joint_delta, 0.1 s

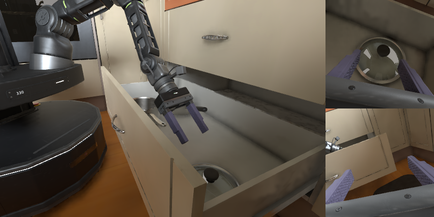R joints 115 44 35 112 46 74 26, 314 -440 241, 85 52 -7, 51 -86 -8, 110. L joints 5 59 8 95 162 14 -25, 694 36 137, 64 -39 -66, -53 -85 -2, 77. Torso joints 93. Camera 749 -384 400, -31 86 -40, 94 34 -1

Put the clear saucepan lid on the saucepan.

R501498501501500502501500 L448538470426490454556500 T498
